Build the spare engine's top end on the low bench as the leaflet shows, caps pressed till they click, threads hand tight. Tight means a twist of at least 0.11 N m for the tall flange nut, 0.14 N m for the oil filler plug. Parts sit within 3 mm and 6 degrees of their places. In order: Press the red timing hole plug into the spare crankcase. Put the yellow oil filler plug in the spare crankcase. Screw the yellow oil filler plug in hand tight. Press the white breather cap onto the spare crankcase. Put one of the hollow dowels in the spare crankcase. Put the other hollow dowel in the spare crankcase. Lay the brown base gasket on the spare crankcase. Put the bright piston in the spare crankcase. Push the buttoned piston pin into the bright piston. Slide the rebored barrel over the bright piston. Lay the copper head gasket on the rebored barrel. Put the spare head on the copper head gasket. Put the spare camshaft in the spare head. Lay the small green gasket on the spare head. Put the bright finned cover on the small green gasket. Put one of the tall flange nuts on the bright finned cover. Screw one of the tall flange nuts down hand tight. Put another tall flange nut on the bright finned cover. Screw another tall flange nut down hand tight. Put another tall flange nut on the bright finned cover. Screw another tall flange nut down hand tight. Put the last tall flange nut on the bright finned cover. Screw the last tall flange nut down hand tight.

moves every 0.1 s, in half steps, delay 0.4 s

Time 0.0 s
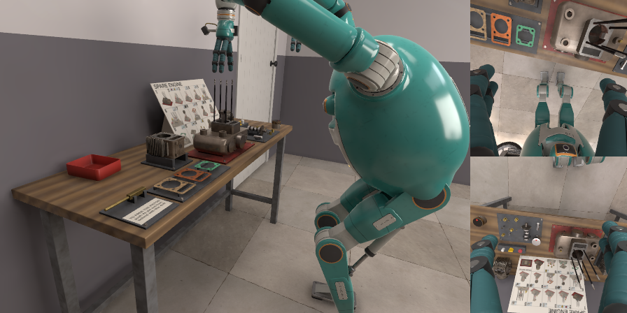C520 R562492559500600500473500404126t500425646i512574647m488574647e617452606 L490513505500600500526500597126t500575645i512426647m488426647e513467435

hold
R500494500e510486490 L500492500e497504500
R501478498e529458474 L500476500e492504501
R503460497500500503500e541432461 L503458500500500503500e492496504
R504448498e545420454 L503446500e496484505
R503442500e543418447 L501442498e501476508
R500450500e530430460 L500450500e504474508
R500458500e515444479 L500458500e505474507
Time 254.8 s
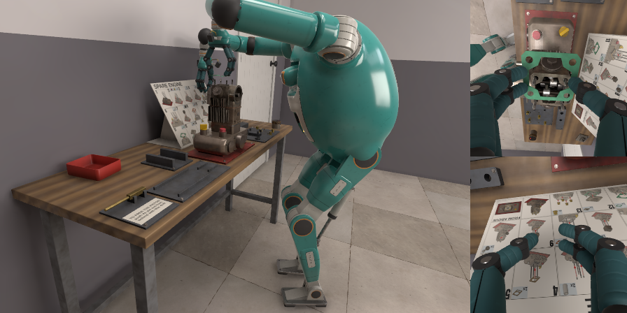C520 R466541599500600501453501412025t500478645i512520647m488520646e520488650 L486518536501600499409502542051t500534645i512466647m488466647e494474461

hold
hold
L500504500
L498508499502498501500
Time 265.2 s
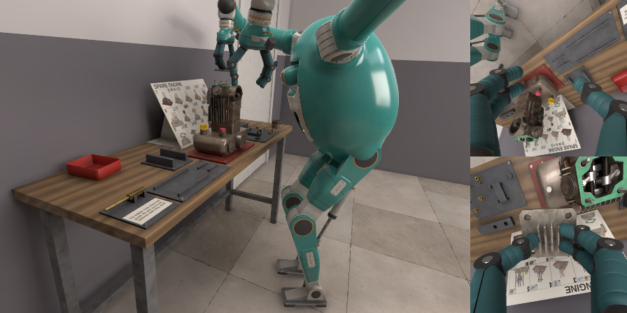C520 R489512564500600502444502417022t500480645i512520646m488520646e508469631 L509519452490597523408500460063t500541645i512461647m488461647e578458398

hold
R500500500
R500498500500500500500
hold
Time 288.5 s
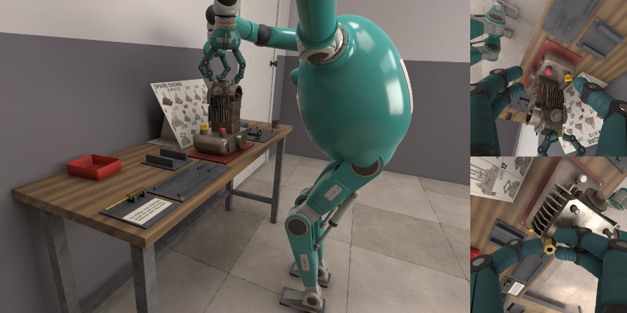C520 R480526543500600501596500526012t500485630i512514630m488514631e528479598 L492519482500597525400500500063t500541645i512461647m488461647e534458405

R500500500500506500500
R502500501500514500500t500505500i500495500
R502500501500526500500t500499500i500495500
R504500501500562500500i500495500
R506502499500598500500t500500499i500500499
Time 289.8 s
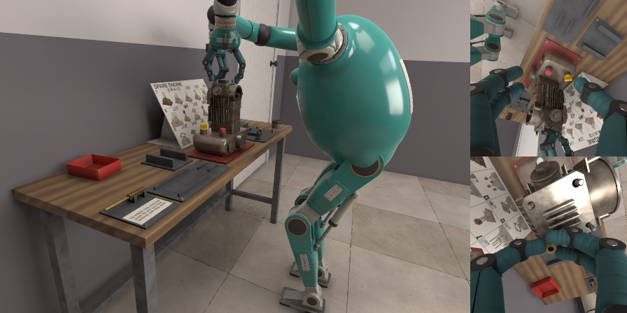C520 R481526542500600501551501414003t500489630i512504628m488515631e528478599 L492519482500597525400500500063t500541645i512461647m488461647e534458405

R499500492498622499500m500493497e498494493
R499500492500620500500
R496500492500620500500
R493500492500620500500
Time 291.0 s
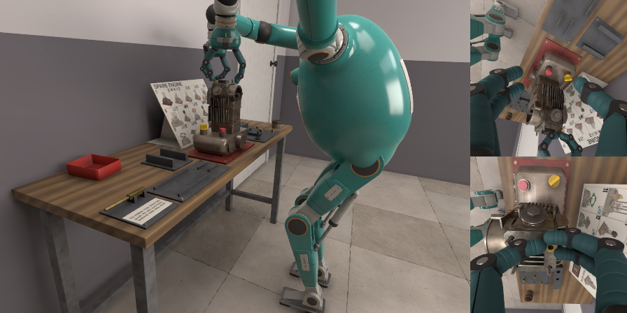C520 R481526540500600501410500544002t500489630i512503628m488513631e528476596 L492519482500597525400500500063t500541645i512461647m488461647e534458405

R497500507500622500500e500494503
R498500509500614500500e502494507
R499500507500570500500
R499500504500528500500
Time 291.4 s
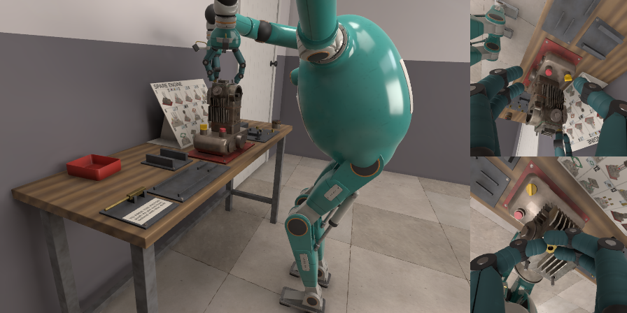C520 R479526540500600501478499598002t500490630i512503628m488514631e528475596 L492519481500597525400500500063t500541645i512461647m488461647e534458405

hold
hold
R500500503500486500500t500505497m500495497
R499500502500468500500t500502499m500498499
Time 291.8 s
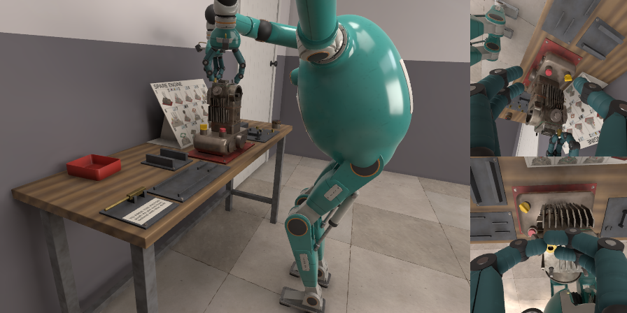C520 R479526541500600500543500591002t500490630i512503628m488514631e529474597 L492519481500597525400500500063t500541645i512461647m488461647e534458405

R500500500501434498500t500499500i500501500m500501500
R500500497500398500500t500498500i500502500m500502500
R501500496500382500500t500497499i500504500m500504500e500502497
R504500495500378500500
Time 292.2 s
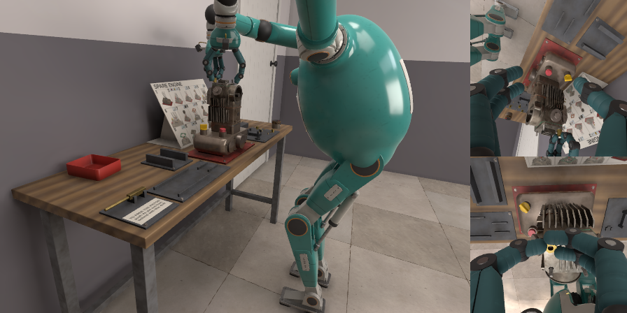C520 R479526541500600500537500593002t500490630i512503628m488514631e529474597 L492519481500597525400500500063t500541645i512461647m488461647e534458405

R505500497500378500500t500498500m500501500
R505502497500380500500m500498500
R505500497500378500500t500499500i500505501m500497500e502500501
R504500498500378500500i500506502
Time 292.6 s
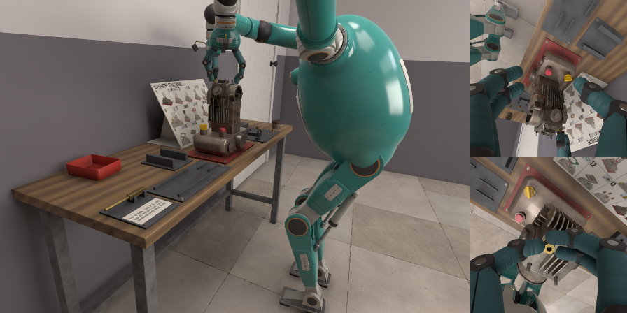C520 R479525540500600501455500589008t500486629i512506628m488517631e528475596 L492519482500597525400500500063t500541645i512461647m488461647e534458405

R506500499500378500500
R507502501500380500500
R505500504500380500500i500502501e502500507
R503498505500380500500
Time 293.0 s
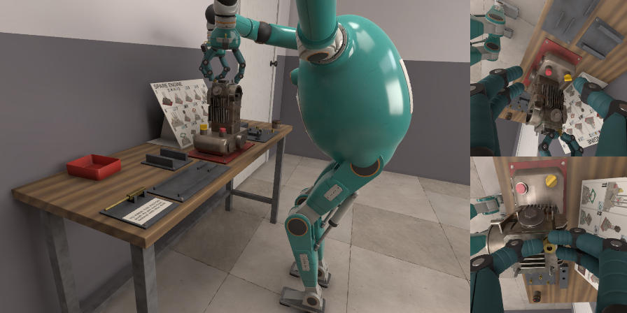C520 R480525540500600501405500532009t500485630i512509628m488515631e528476596 L491519482500597525400500500063t500541645i512461647m488461647e534458405

R505498504500378500500
R503502505500378500500
R501502506500378500500e501500506
R501500506500380500500
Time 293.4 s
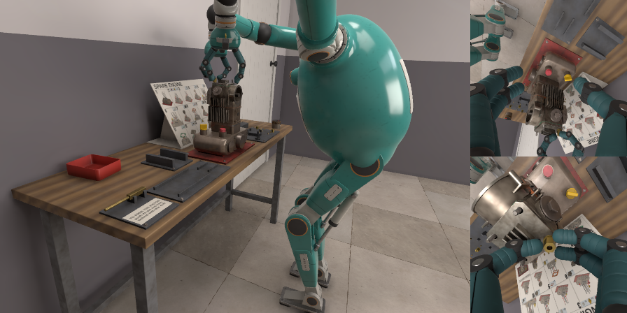C520 R481525540500600501422501437011t500485629i512513630m488514631e528477597 L492519482500597525400500500063t500541645i512461647m488461647e534458405

R499498504500380500500
R498500506501380498500
R496500505500380500500
R495500503500378500500e498498499
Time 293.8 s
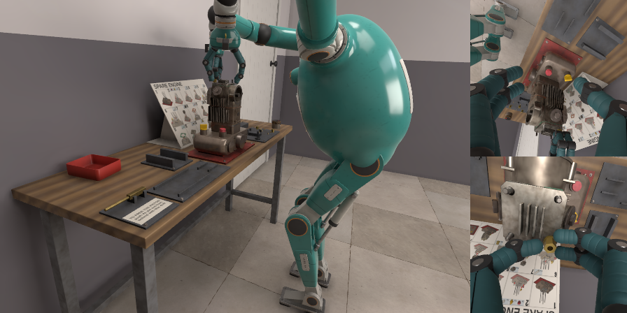C520 R482525541500600501500501400012t500485629i512513630m488514631e528478598 L492519482500597525400500500063t500541645i512461647m488461647e534458405

R495500503500378500500
R493500502500380500500
R494500501500380500500
R496500499500388500500e500496497
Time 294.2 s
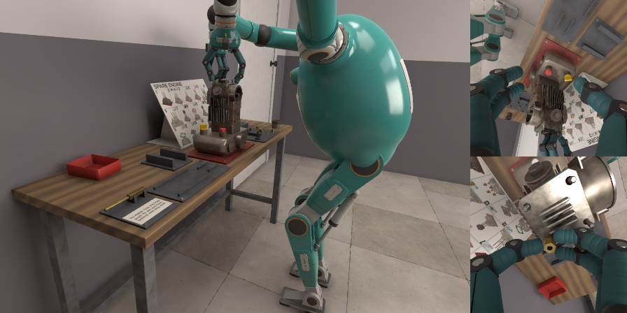C520 R481525542500600501571501429012t500485629i512513630m488514631e528479598 L492519482500597525400500500063t500541645i512461647m488461647e534458405

R496500499500428500500m500499499
hold
hold
hold
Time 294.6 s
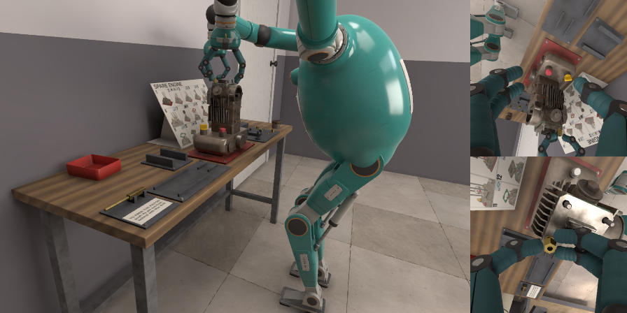C520 R480525542500600501599500510012t500485629i512513630m488514631e528479598 L492519482500597525400500500063t500541645i512461647m488461647e534458405

R500502500499502502500t500504500i500496500
R500502500500506500500t500505500
R502500501500514500500i500495500
R503500500500526500500t500504500i500495500
R504500501500562500500t500499500
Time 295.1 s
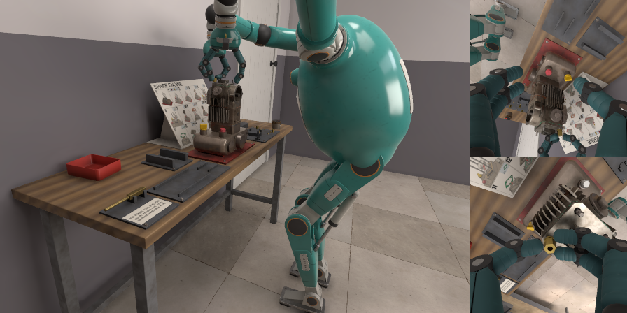C520 R480525542500600501595500531012t500485629i512513630m488514630e528478597 L492519482500597525400500500063t500541645i512461647m488461647e534458405

R506502499500598500500i500498500
R506502499500616500500t500502498i500500499m500498499e502496504
R506500499500622500500t500505497i500498499m500496499
R505500497500622500500t500507496i500497498m500495498
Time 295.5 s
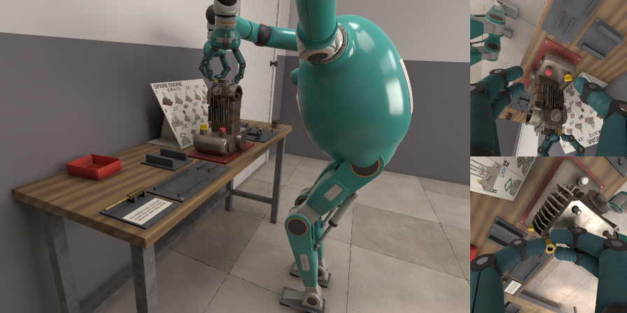C520 R480525542500600501599500515005t500489630i512508630m488514630e528479598 L491519482500597525400500500063t500541645i512461647m488461647e534458405

R505500497500620500500
R504500495500620500500t500506497m500494498e500494497
R503500493500622500500
R501500493500622500500t500506497i500499499m500494497
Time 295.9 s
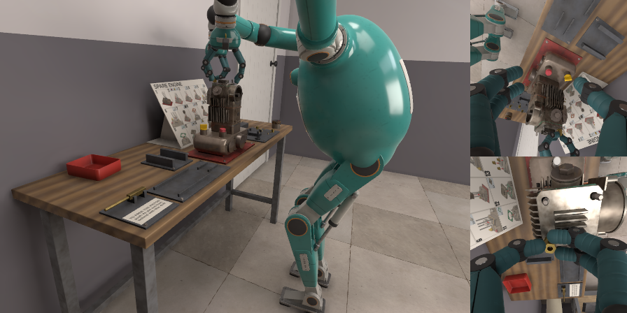C520 R481526542499600501583501445005t500488629i512506630m488514630e528478599 L492519482500597525400500500063t500541645i512461647m488461647e534458405

R501500493498620499500
R498500493500620500500e499494492
R498500493500620500500i500499500m500493497
R495500493500622500500
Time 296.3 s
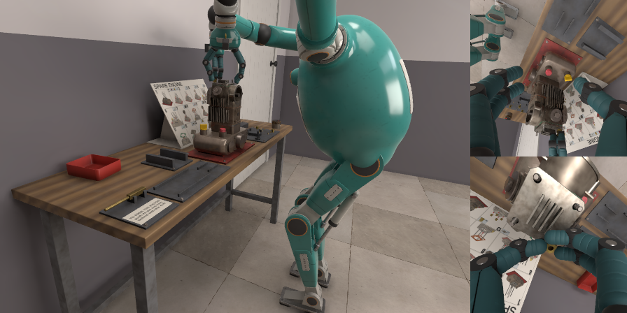C520 R482526542500600502509502400002t500489629i512504628m488514631e528478598 L492519482500597525400500500063t500541645i512461647m488461647e534458405

R494502495500622500500e499496494
R493502497500622500500t500507496e499492494
R491502498500622500500e499494494
R492502501500620500500e500496497
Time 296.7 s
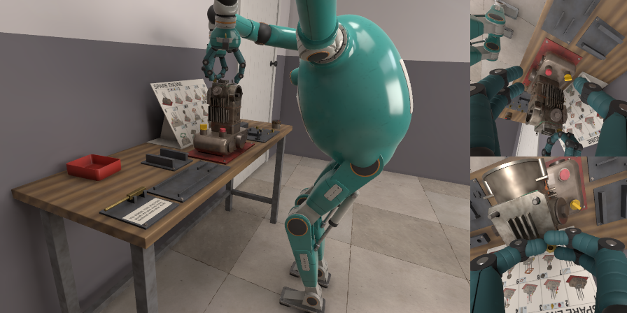C520 R482525540500600501421501439002t500490630i512503628m488514631e528477597 L492519482500597525400500500063t500541645i512461647m488461647e534458405

R492502501500622500500
R492502504502622501500
R493502505502622501500
R495500506500620500500e502492504
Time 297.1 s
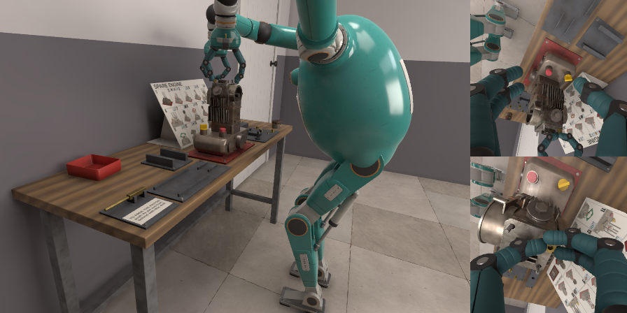C520 R481526540501600501401501512001t500489630i512503628m488513631e528476596 L492519482500597525400500500063t500541645i512461647m488461647e534458405

R494500508500620500500e503492505
R497502507500622500500e502492504
R498502509502614501500
R499500507500572500500
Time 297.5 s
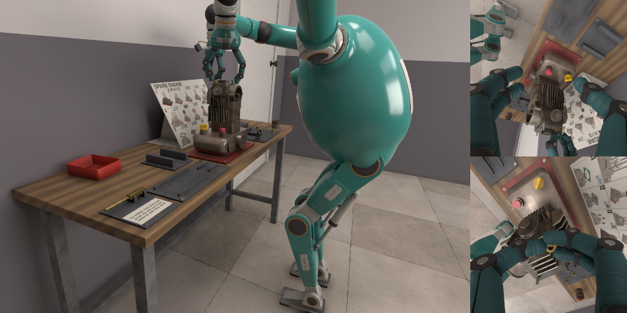C520 R480526540500600501448499585001t500490630i512503628m488514631e528476596 L492519481500597525400500500063t500541645i512461647m488461647e534458405

R499500504500528500500
hold
hold
R500500503500486500500t500505497m500494497
